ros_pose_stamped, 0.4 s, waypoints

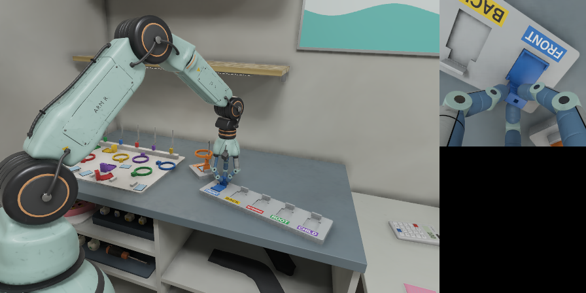R 465 -233 47, -3 0 -100, 28 96 -1, 13, tips 0 -14 146, 13 8 147, -12 8 146. Base. Camera -365 -470 487, 89 28 -35, 31 -95 4
pose: {position: {x: 0.4649, y: -0.2325, z: 0.0471}, orientation: {x: -0.142, y: -0.990, z: 0.004, w: 0.013}}
gripper: {position: 0.0130}
thumb: {thumb_x: 0.0000, thumb_y: -0.0140, thumb_z: 0.1461}
index: {index_x: 0.0128, index_y: 0.0077, index_z: 0.1465}
middle: {middle_x: -0.0125, middle_y: 0.0076, middle_z: 0.1464}
base: {forward: 0.0000, left: 0.0000, turn_left: 0.000}

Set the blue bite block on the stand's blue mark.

pose: {position: {x: 0.4650, y: -0.2325, z: 0.0467}, orientation: {x: -0.142, y: -0.990, z: 0.003, w: 0.014}}
gripper: {position: 0.0279}
thumb: {thumb_x: 0.0000, thumb_y: -0.0221, thumb_z: 0.1462}
index: {index_x: 0.0190, index_y: 0.0114, index_z: 0.1465}
middle: {middle_x: -0.0191, middle_y: 0.0111, middle_z: 0.1463}
